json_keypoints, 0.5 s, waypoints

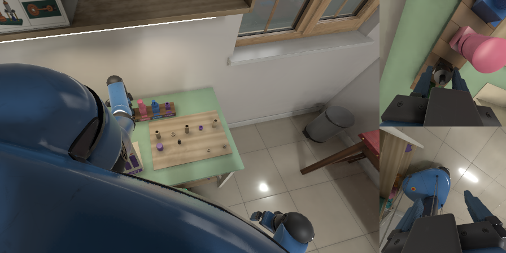R 230 -235 131, 0 0 -100, -8 -100 0, 94. L 419 656 83, 0 -1 -100, -43 -90 1, 46. Base. Head 30 59. Camera 89 34 891, 44 26 -86, 50 -87 0
{"right": {"points": [230.1, -234.9, 251.4, 234.7, -178.5, 131.2, 225.0, -292.1, 131.6]}, "left": {"points": [419.7, 657.4, 202.7, 405.0, 626.4, 83.1, 433.6, 686.1, 82.4]}, "base": [0.0, 0.0, 0.000], "head": [0.525, 1.036]}

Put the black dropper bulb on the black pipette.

{"right": {"points": [229.9, -234.9, 251.4, 234.5, -178.5, 131.2, 224.9, -292.1, 131.6]}, "left": {"points": [419.4, 648.9, 249.1, 406.3, 617.5, 129.3, 432.3, 678.4, 128.8]}}
